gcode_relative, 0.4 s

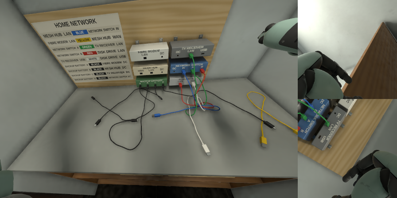R 545 -174 334, 82 -52 -22, 56 82 15, 16, tips 13 19 104, 13 59 105, 5 36 62. L 536 170 620, 96 -26 12, 28 79 -54, 15, tips 13 -20 104, 13 -59 105, 5 -36 62. Base. Head 17 27. Camera 245 27 414, 67 26 -70, 27 -96 -9

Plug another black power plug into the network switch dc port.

T1 G91 G1 X20.2 Y-92.8 Z-35.1 A5.6 B5.9 C-28.2 S15.7
